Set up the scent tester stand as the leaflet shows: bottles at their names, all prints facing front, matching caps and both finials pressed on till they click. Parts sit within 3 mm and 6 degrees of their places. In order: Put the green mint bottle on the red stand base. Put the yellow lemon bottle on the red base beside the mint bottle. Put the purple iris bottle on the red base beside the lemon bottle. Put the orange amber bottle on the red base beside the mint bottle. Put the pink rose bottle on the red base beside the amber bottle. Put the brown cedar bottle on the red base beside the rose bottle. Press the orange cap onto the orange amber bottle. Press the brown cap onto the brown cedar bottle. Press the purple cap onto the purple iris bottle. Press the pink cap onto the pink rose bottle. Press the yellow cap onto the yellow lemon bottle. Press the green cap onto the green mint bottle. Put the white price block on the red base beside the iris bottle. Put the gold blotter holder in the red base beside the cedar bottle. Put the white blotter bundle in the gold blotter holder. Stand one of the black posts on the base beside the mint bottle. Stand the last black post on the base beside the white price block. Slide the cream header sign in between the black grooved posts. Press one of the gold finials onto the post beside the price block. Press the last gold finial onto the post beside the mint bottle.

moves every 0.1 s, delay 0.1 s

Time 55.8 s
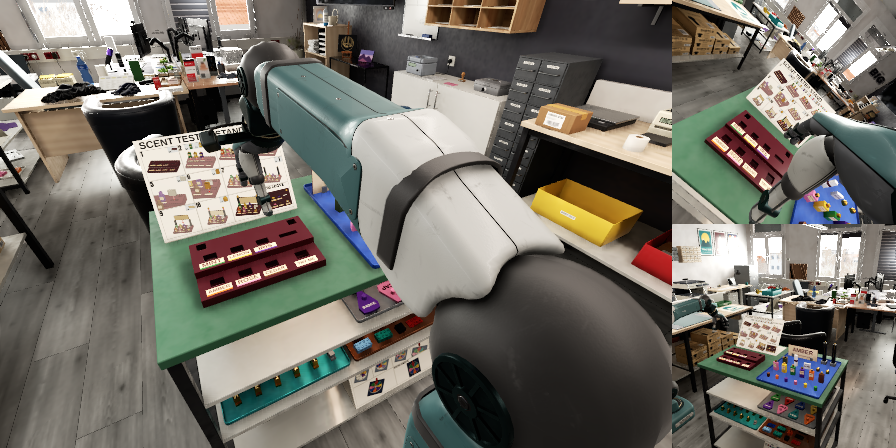C536 R466572371500600500451500587096t515488623i521606624m504606625e526537272 E471536

hold
R500498500
R500494500e500494500
R500489500e500488500
R500484500e500482500
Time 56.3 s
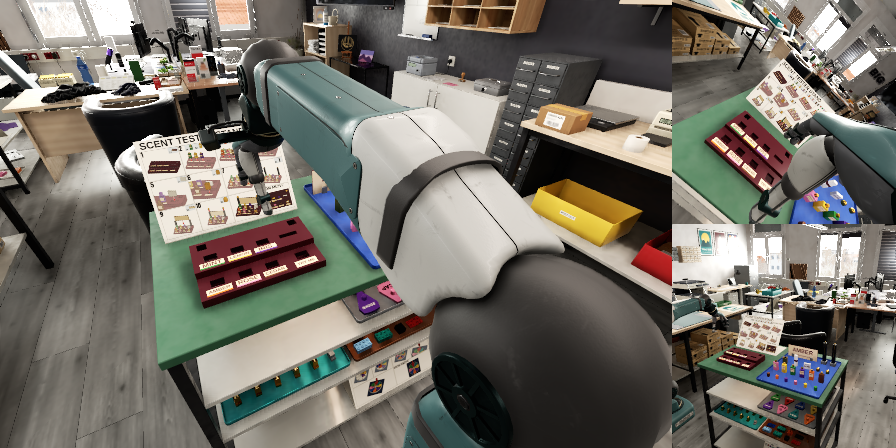C536 R466571371500600500451500587096t515488623i521606624m504606625e526538272 E471536

R500479500e500480500
R500474500e500478501
R500473500e499478501
R500476500e500478501
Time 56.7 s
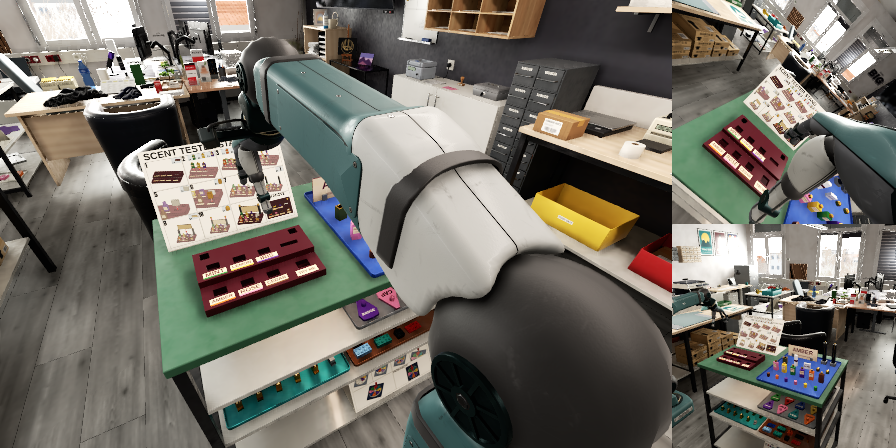C536 R466570371500600500451500587096t515488623i521606624m504606625e526537272 E471536

R500478500e500478500
R500479500e500478500
R500478500e500478500
R500478500e500478500
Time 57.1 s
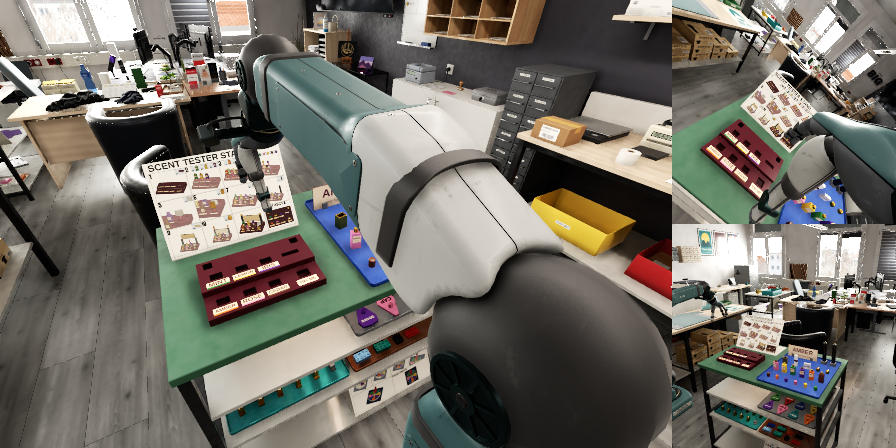C536 R466570371500600500451500587096t515488623i521606624m504606625e525537272 E471536

R500479500e500478500
R500479500e500478500
R500478500e500478500
R500478500e500478500
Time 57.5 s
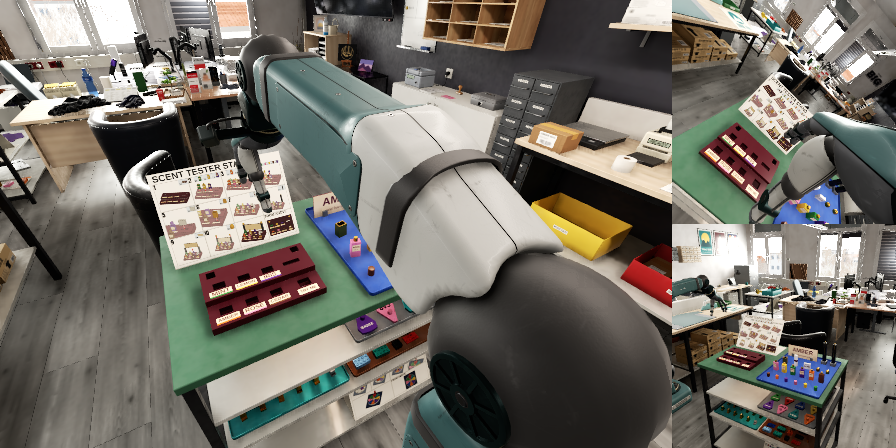C536 R466570371500600500451500587096t515488623i521606624m504606625e526538272 E471536

R501479500e500478500
R501478500e500478500
R500477500e500478500
R500478500e500478500
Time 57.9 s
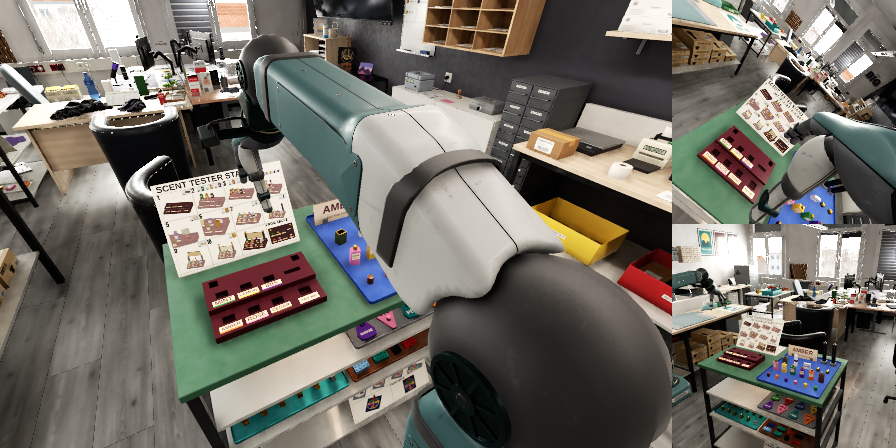C536 R466570371500600500451500587096t515488623i521606624m504606625e526538272 E471536

R500479500e500478500
R500479500e500478500
R500481500e500478500
R500487500e501480499
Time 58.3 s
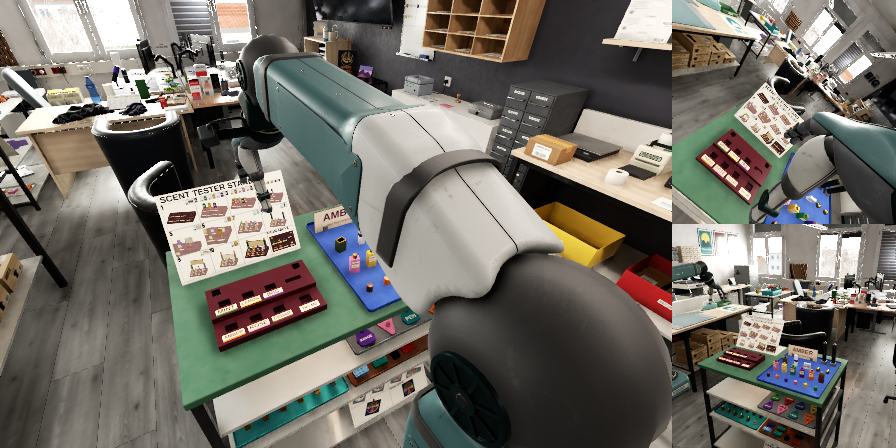C536 R466570371500600500451500587096t515488623i521606624m504606625e526537272 E471536

R500492500e500488499
hold
hold
hold
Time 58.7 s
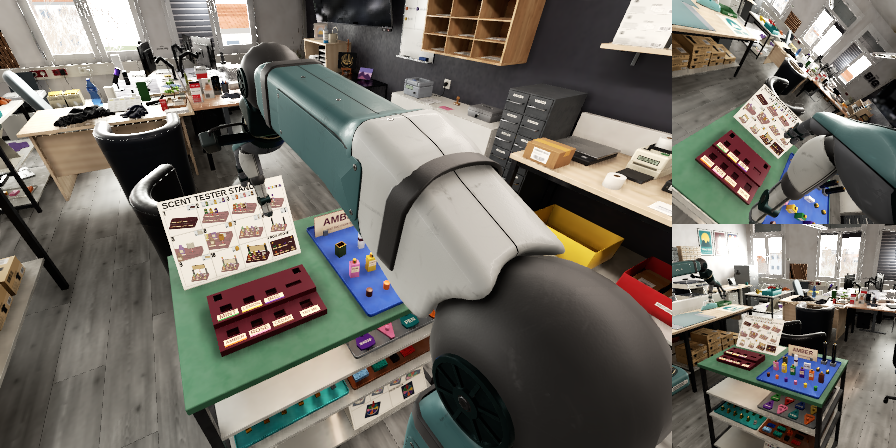C536 R466572371500600500451500587096t515488623i521606624m504606625e526537272 E471536

hold
R490506493500497500500t500504501i500496501m500495500
R478514485500493500500t500512501i500488501m500488500
R468521477500490500500t500510501i500486501m500488500
R461524472500488500500t500512500i500489500m500488500
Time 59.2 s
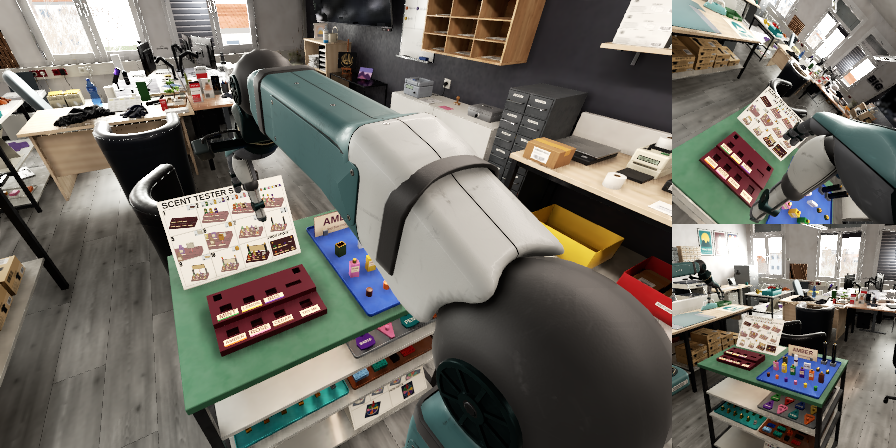C536 R462574368500600500447500585092t515493624i521600626m504601625e526537271 E471536

R459526468500487501500t500511500i500489500m500488500
R459527466500487501500t500512500i500489500m500488500
R461528463500487501500t500512500i500489500m500488500
R462528461499487500500t500511500i500489500m500488500
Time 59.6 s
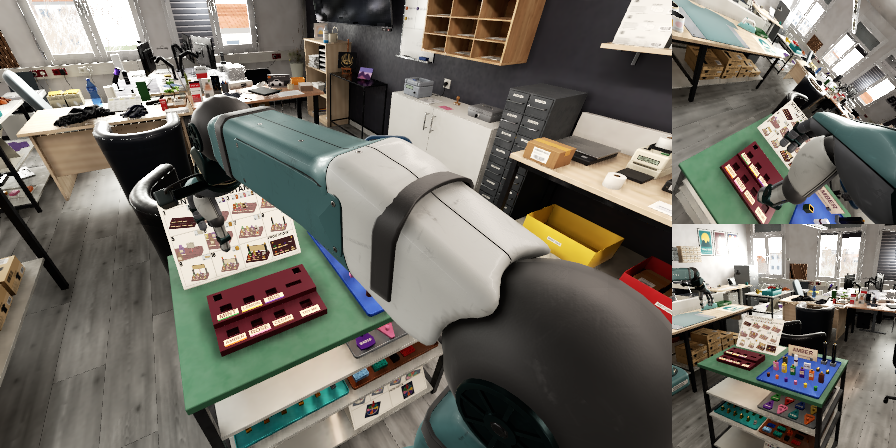C536 R445586355500600501432500573058t515510624i521582626m504583625e527537271 E471536

R463528459499487500500t500510500i500495500m500493500
R465529458500487501500t500504500i500494500m500495500
R467529457500487501500t500503500m500497500
R468529455499488501500t500499500i500498500m500499500
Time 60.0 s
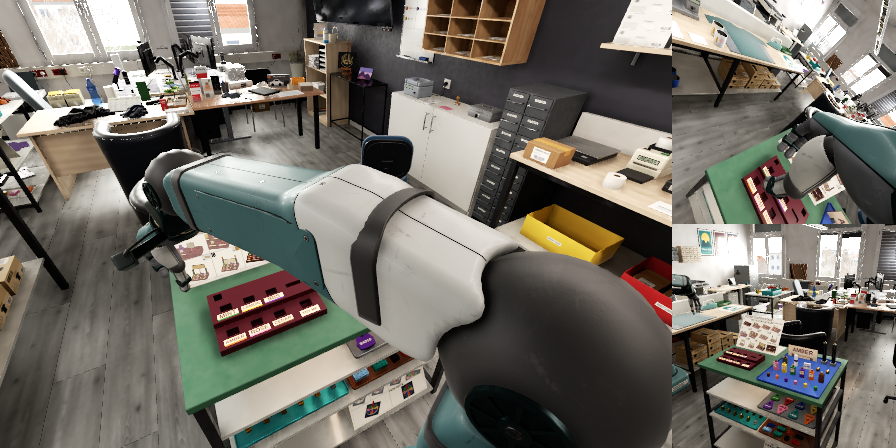C536 R432597341501600501421500561039t515519625i521574626m504574625e527537272 E471536

R469529454499488501500t501509498i500493498m500496499
R471529454500487501500t500502500i500499500m500499500
R473529453500487500500t500508499i500495499m500497499
R474529452499488500500t499498501i500503501m500501501
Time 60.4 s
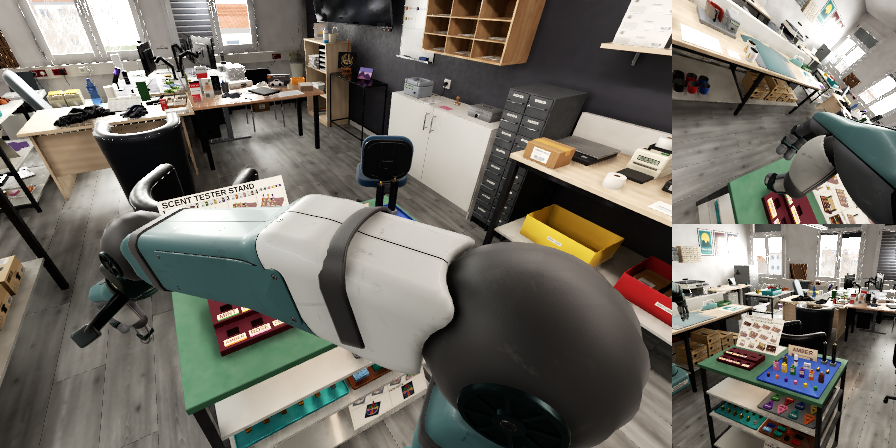C536 R419611322500600501410500543031t516524624i521569625m504571625e523537275 E471536

R475529451499488500500m500501500
R477529450499488501500
R478528449500488501500
R480528449500488500500
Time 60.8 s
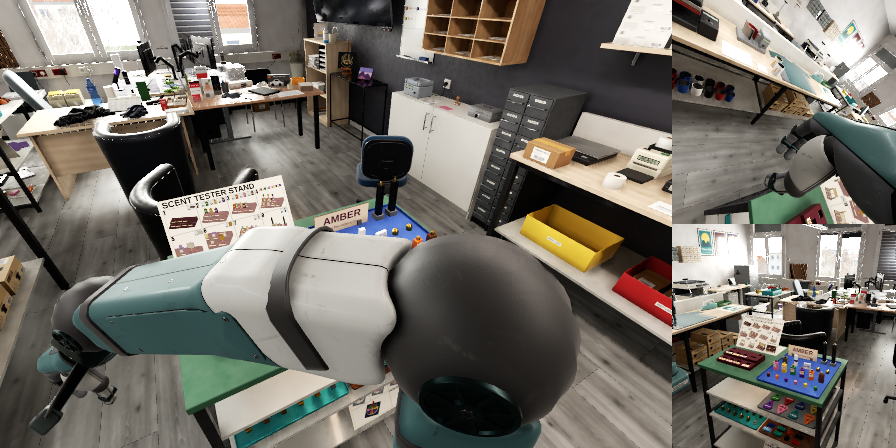C536 R409623303500600500404500527033t515523625i521571626m504571625e516537277 E471536

R481528449500488500500
R482528448499488501500
R484528447499488501500
R486528446499488500500
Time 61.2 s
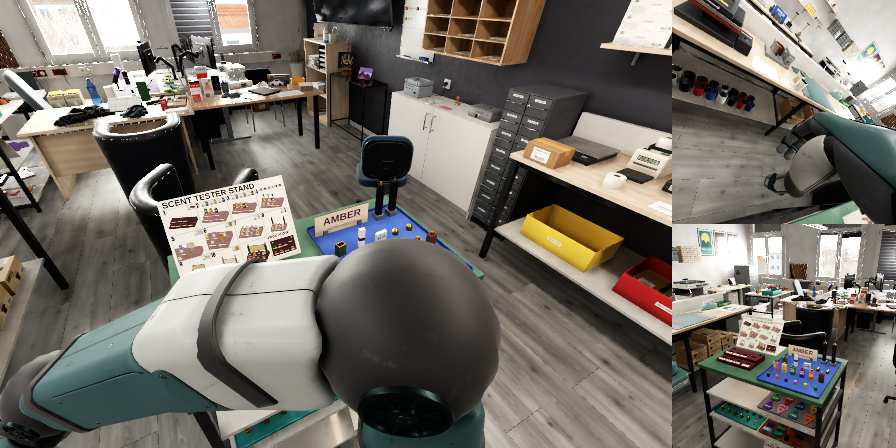C536 R402634284500600500400500510033t515523625i521571626m504571625e506539276 E471536

R488527446499488500500
R490527445499489501500
R492526445499489501500
R494526444499488501500
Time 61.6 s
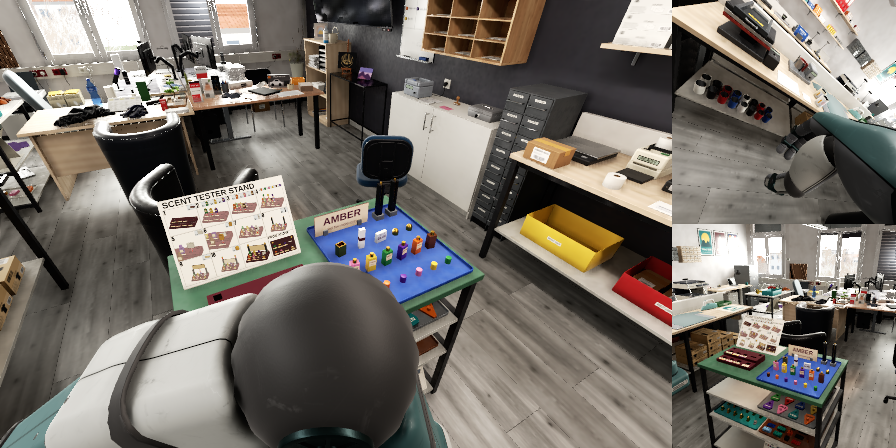C536 R397646263500600500400500493033t515523625i521571626m504571625e496542272 E471536

R496526444500488500500
R498526444500489500500
R500525444499489500500
R503525445499489501500
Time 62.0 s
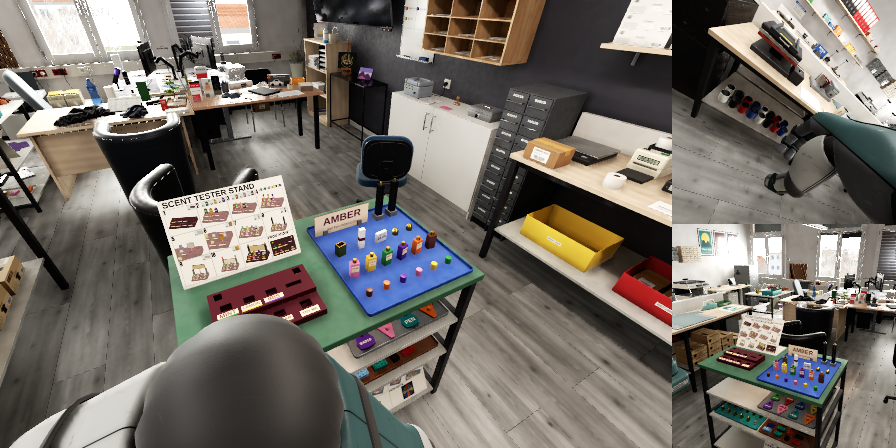C536 R396655244500600501402501479033t515523625i521571626m504571625e489545267 E471536

R506525445499489501500
R507523446499490500500
R506519454499492500500
R505514465499494500500
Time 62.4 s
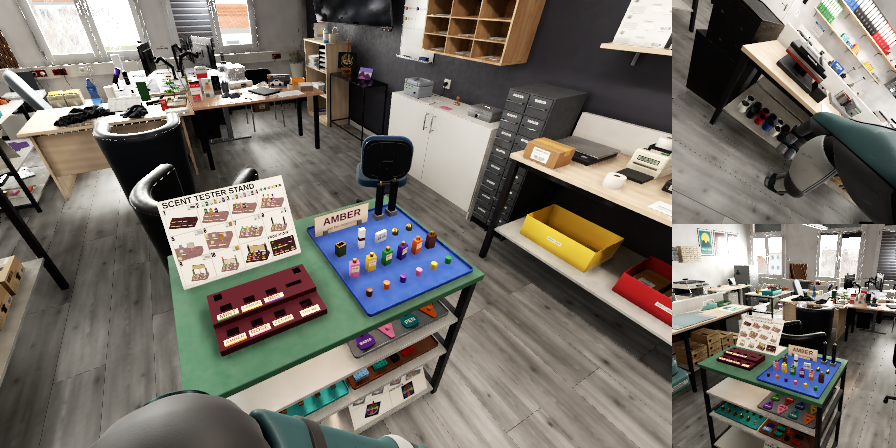C536 R397666220500600500407501463033t515523625i521571626m504571625e480552256 E471536

R503508481500496500500
R502502492
R501500498
hold
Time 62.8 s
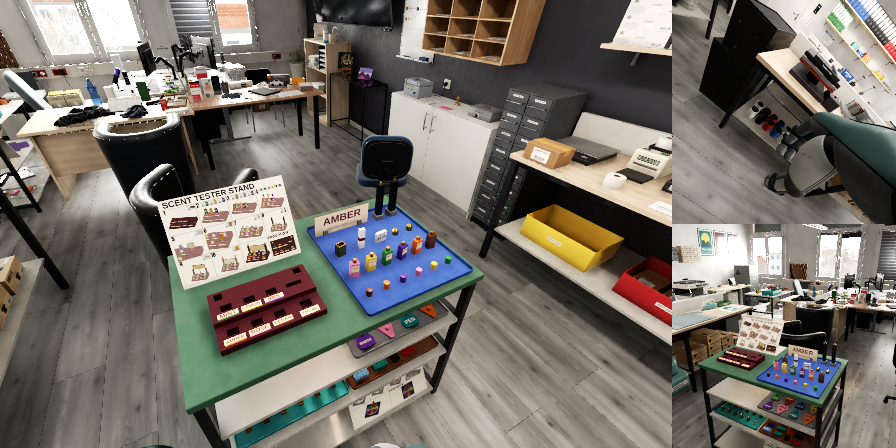C536 R398669213500600501409501458033t515523625i521571626m504571625e479553254 E471536

B500500499
B496500492
B490500479
B482501464
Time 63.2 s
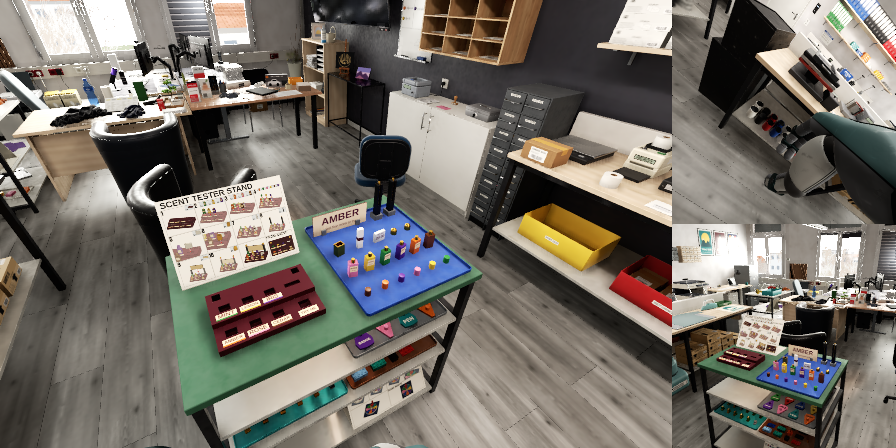C536 R398669213500600500409500458033t515523625i521571626m504571625e479553253 E471536

R500500500 B476501450
R500500501 B470502439
B466502431
B464502426
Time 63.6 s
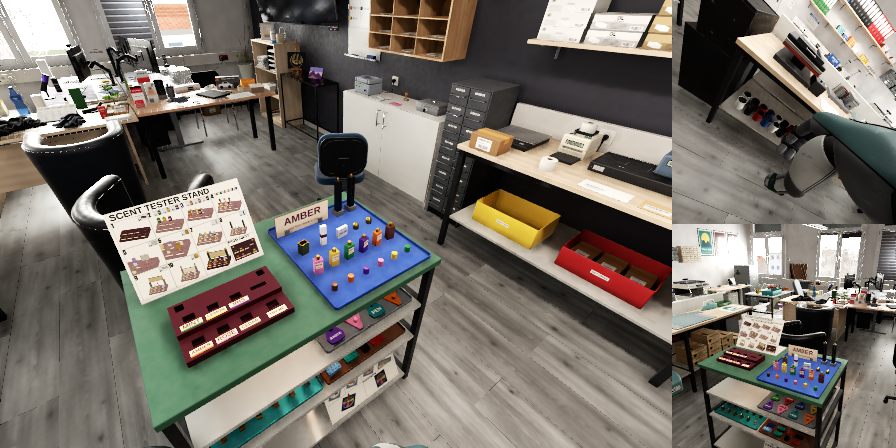C536 R398669213500600500409500458033t515523625i521571626m504571625e478553254 E471536

R500499500 B463503425
B464503426
R499500501 B467502433
B471502442
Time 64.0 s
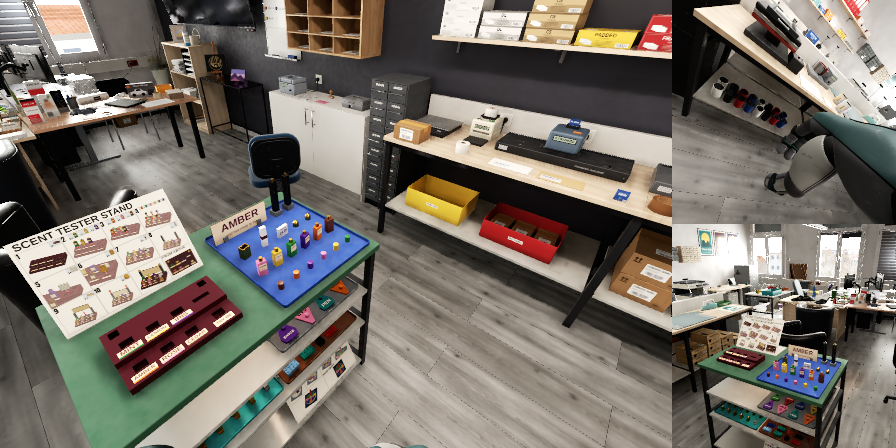C536 R398669213500600500409500458033t515523625i521571626m504571625e479553254 E471536

B477501453
R500500501 B483501466
R501500500 B491501481
B499500491
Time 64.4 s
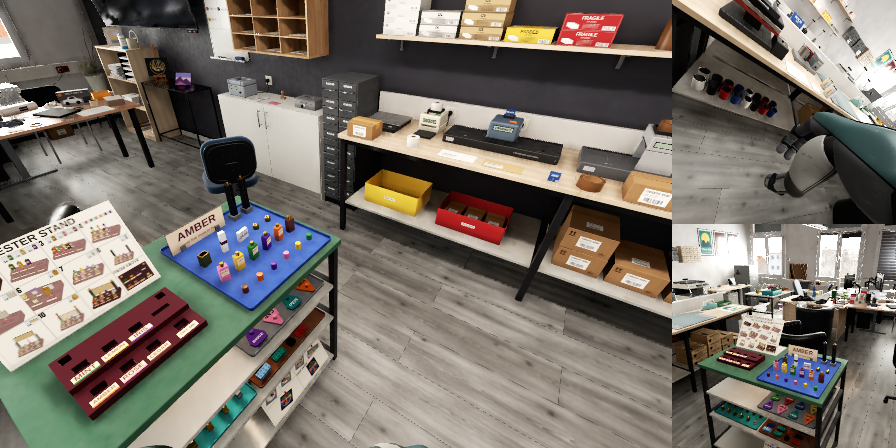C536 R398669213500600500409500458033t515523625i521571626m504571625e478553254 E471536

R500500499 B507500492
B515500485
B523500474
R499500502 B531499464
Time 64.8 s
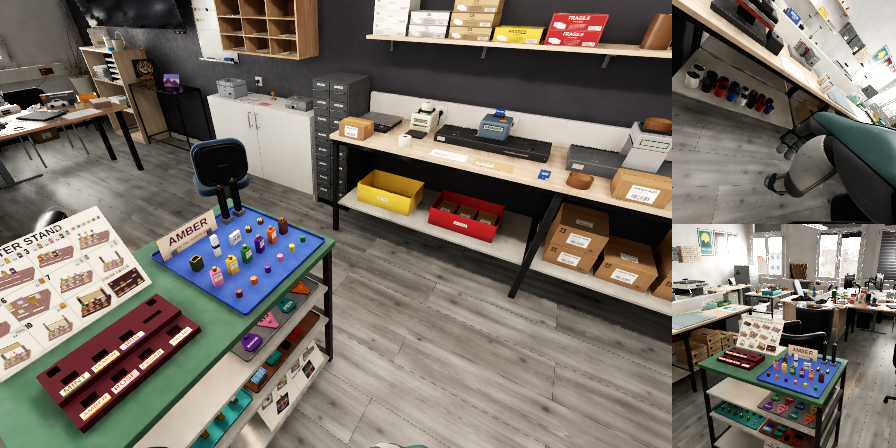C536 R398669213500600500409500458033t515523625i521571626m504571625e478553254 E471536

B539499455
R500500502 B546498449
B552498443
B557497437
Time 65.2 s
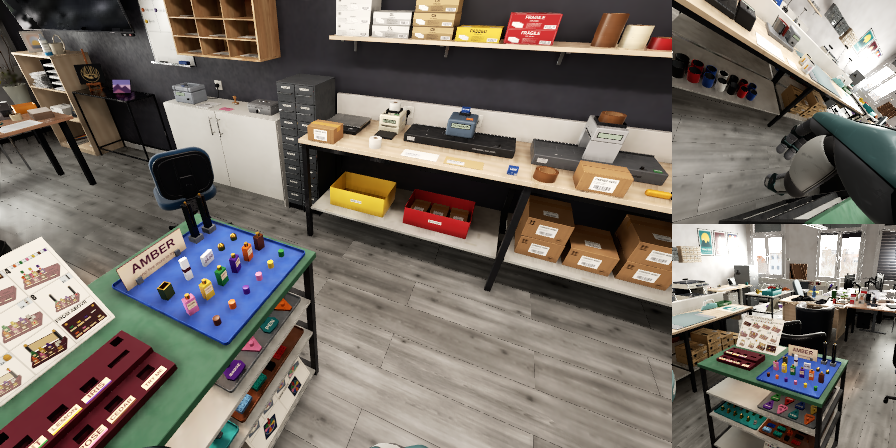C536 R398669214500600501409500458033t515523625i521571626m504571625e480553251 E471536

R500499501 B562496432
B566495426
B570495424
B573495422
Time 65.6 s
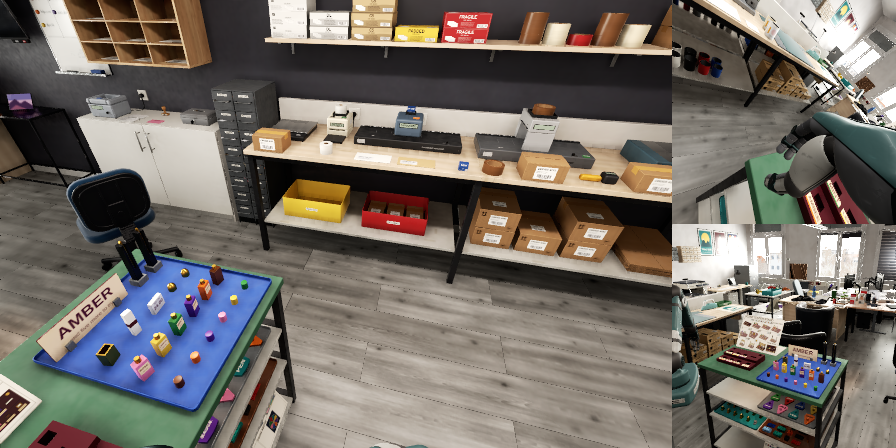C536 R398669213500600501409500458033t515523625i521571626m504571625e479553254 E471536

B574494420
R500500501 B575494418
B575494420
R501499501 B574494422
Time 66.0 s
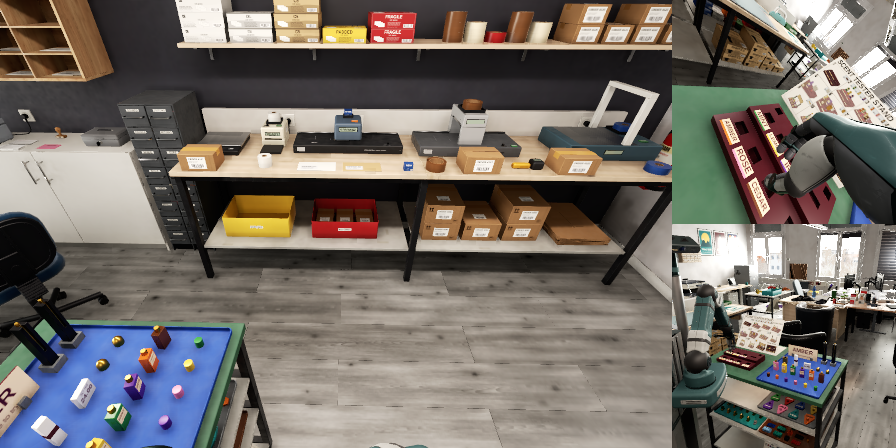C536 R398669213500600500409501458033t515523625i521571626m504571625e479553254 E471536

B571494423
B568495428
B566495431
B561496435
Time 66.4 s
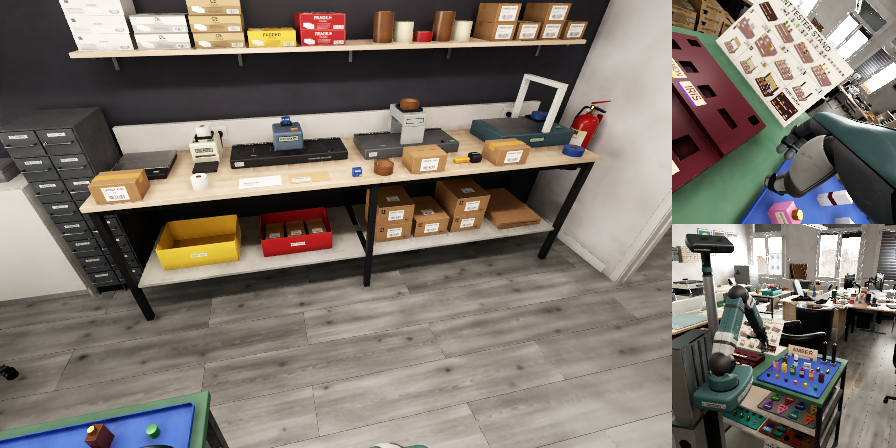C536 R398669213500600500409500458033t515523625i521571626m504571625e481553250 E471536

B556496440
B550497448
R501500499 B544497455
B536498463
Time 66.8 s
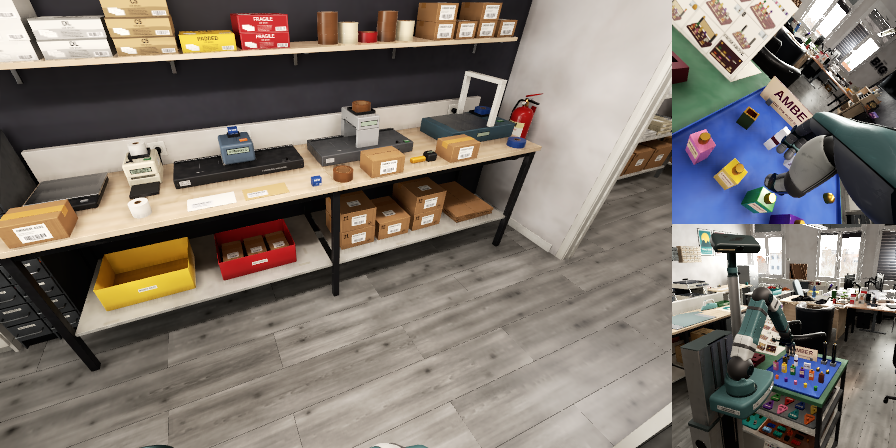C536 R398669213500600500409500458033t515523625i521571626m504571625e480553251 E471536

B529498470
R501499499 B521499479
B513499487
R501500499
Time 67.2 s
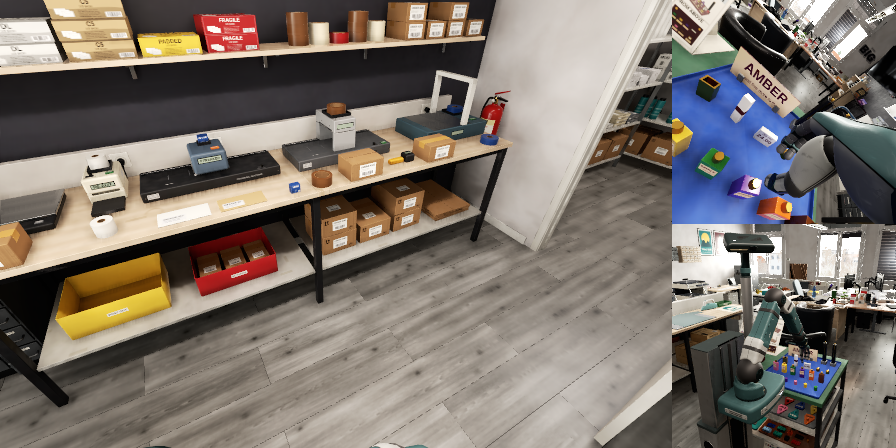C536 R398669213500600500409500458033t515523625i521571626m504571625e479553253 E471536

hold
R501500499
hold
hold
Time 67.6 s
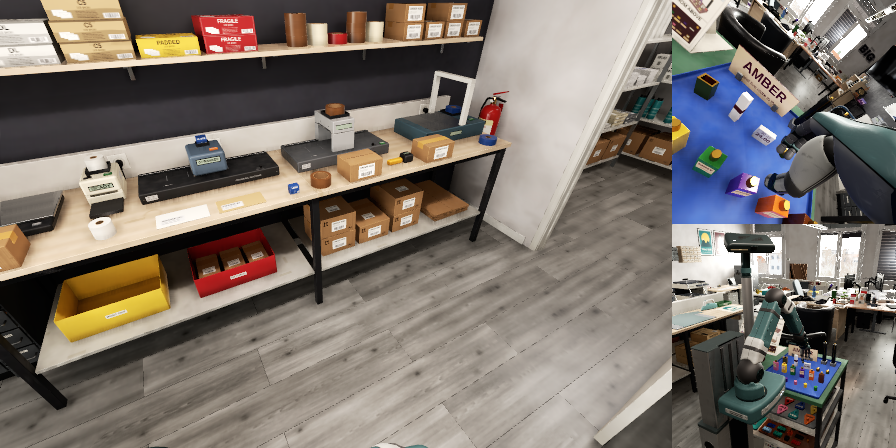C536 R398669213500600500409500458033t515523625i521571626m504571625e479553254 E471536

hold
hold
B500500500
E506501
E523503
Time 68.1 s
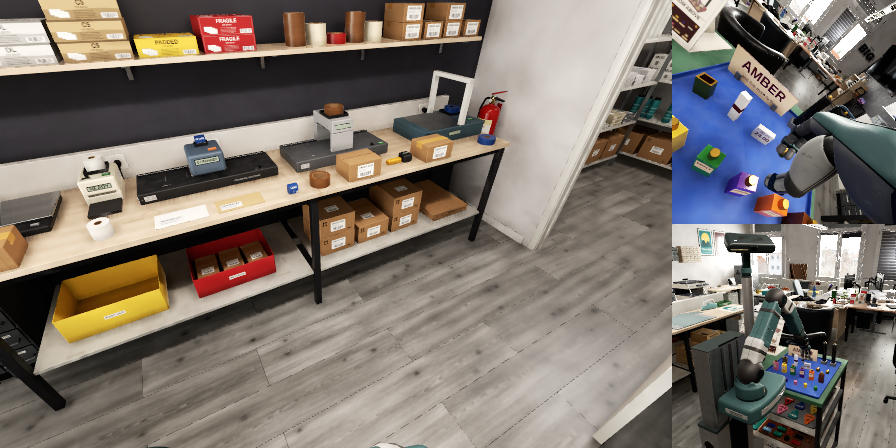C536 R398669213500600500409500458033t515523625i521571626m504571625e479553254 E471536

E548507
E577511
E606515
E631519
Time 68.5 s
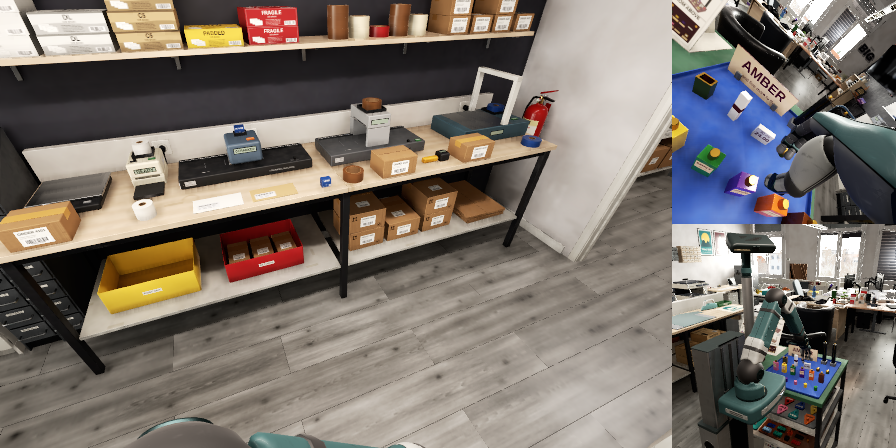C538 R398668235500600500402500478033t515523625i521571626m504571625e485552258 E483537

E651522
E666524
E675526
E678526
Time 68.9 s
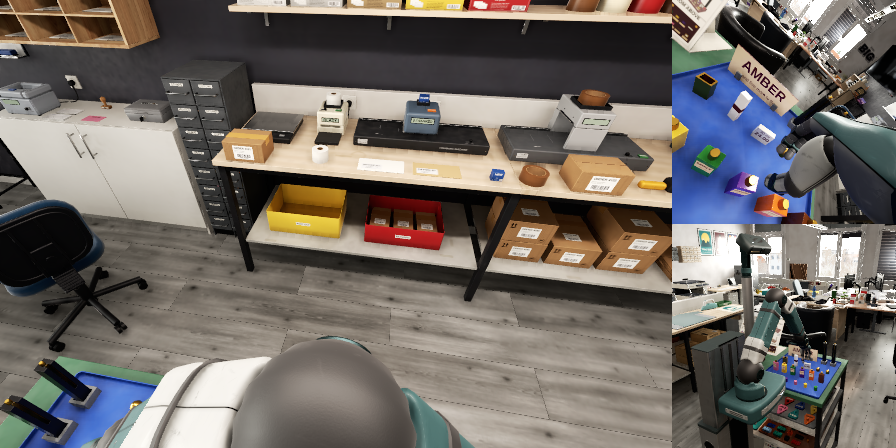C543 R422666295500600500408500540033t515523625i521571626m504571625e506550262 E519543

E674526
E664524
E648522
E627518
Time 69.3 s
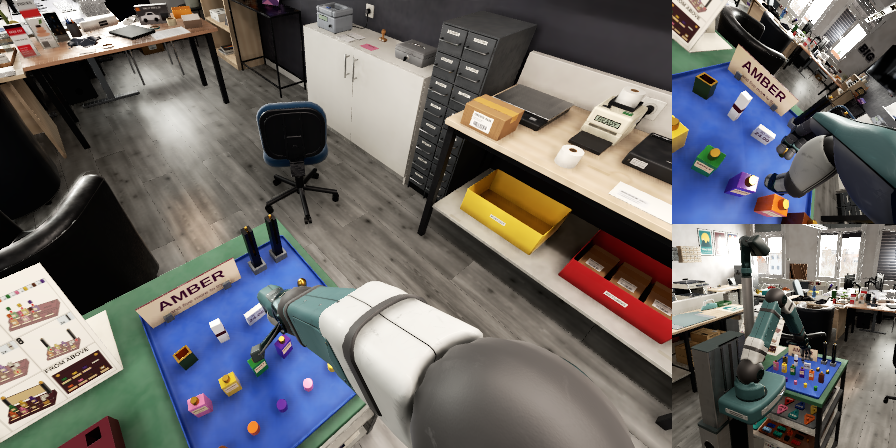C548 R478664330500600500450500587033t515523625i521571626m504571625e525548254 E556548

E602515
E572510
E542506
hold
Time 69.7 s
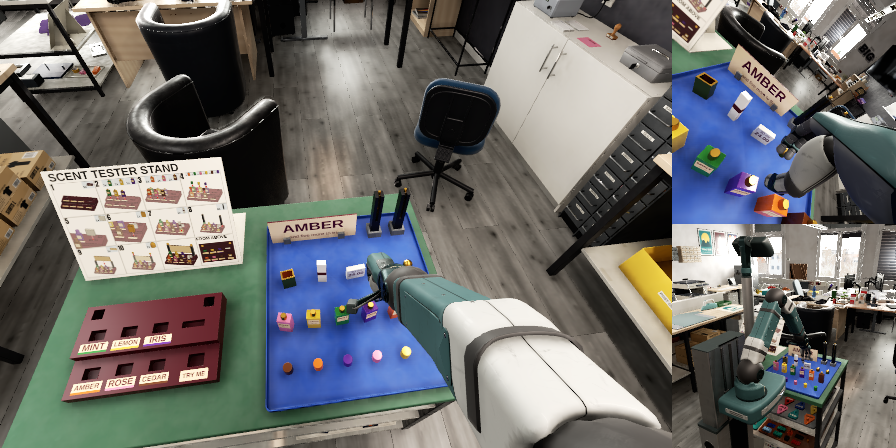C552 R527663331500600500496500600033t515523625i521571626m504571625e534547241 E583552

hold
hold
hold
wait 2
R489502497500498500500
